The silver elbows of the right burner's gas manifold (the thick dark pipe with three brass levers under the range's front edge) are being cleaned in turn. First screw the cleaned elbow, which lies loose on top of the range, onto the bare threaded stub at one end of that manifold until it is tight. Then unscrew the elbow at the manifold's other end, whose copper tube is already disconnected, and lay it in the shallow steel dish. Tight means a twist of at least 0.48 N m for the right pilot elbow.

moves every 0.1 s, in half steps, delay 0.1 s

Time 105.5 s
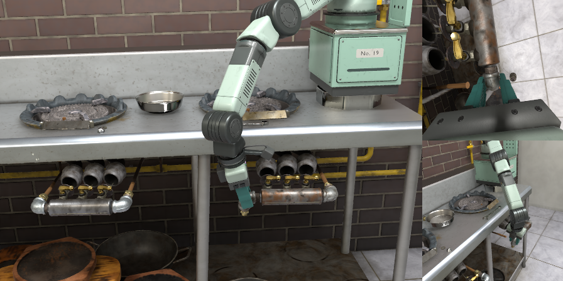C519 R520638524526594523502524403032e540529559

R483532511500534500503
R490540515501560502500
R498536513502578504500
R500522513513582507500
R503504514524574507500
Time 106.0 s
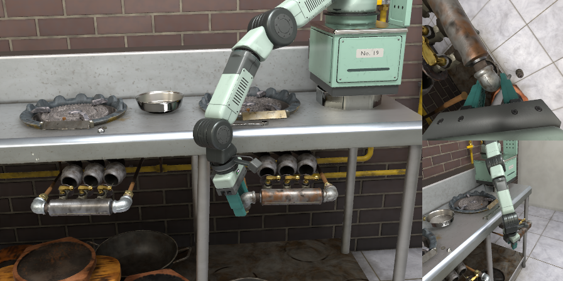C519 R518646527533594511453526416035e538535566

R506494515533570510497
R506488515533564511489
R508486514534560516500
R508484511533558519500
R509482509527554524500
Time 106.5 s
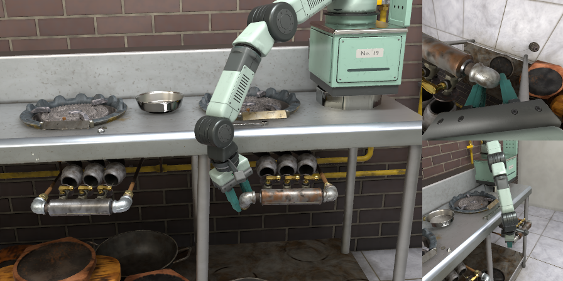C519 R518643532530593520414535464032e539529561

R509482504522550529500
R508480502516542534500
R506476499509534538490e530428454
R504472495503518539500
R501468490500504538500
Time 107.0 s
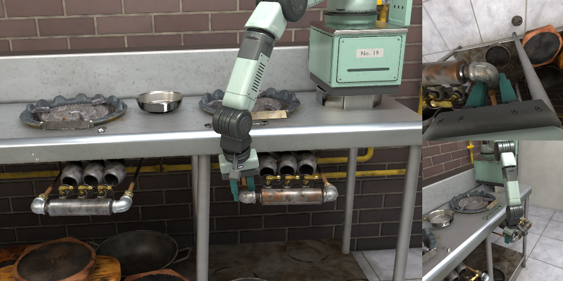C519 R518639534507597525400508499031e545513551

R500468484497488536500
R499468478497474531504
R499472473498460526500
R498476471503448521500
R498482471505438513500
